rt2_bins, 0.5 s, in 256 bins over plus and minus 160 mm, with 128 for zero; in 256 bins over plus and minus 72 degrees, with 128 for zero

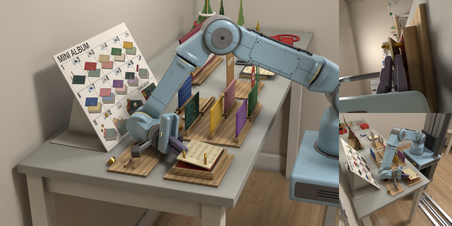R 443 345 39, -79 61 -7, 11 2 -99, 6. Camera 22 1585 683, 32 -87 -38, -94 -34 -2

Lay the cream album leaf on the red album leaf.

0 128 128 128 128 127 128 135
